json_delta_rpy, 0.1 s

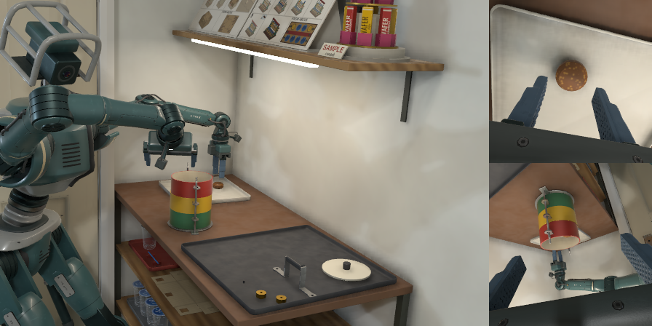R 399 -10 290, -22 68 -70, -95 -30 0, 110. L 347 702 65, 0 0 -100, 61 -79 0, 53. Base. Camera 941 -1549 725, -21 94 -26, 97 23 5

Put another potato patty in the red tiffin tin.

{"left": {"position": {"x": 0.1, "y": 0.1, "z": -12.3}}}
